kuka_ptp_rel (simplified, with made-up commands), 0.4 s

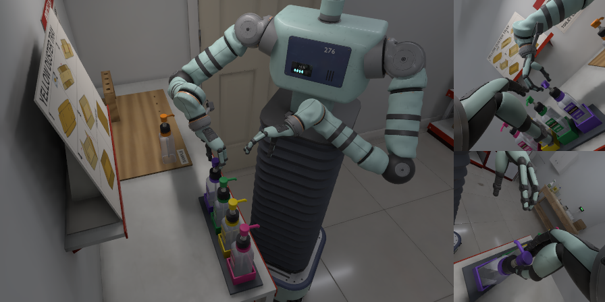R joints 28 46 -22 115 101 -94 3, 407 -168 210, 3 0 -100, 33 94 1, 29, tips 13 18 104, 18 60 105, 3 58 105. L joints 33 23 -69 133 7 -89 82, 323 -65 227, 47 -29 -83, -67 49 -55, 81, tips 13 10 103, 18 -89 104, 4 -90 105. Torso joints 401. Base. Camera 1042 192 879, -68 -34 -65, -46 89 1

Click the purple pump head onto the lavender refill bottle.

R: PTP_REL {A1 1.27, A2 0.99, A3 -0.08, A4 0.72, A5 1.36, A6 -0.44, A7 1.55}
R: GRIP(30.6)
R: SET_middle({middle_x 1.0, middle_y 0.7, middle_z 0.0})
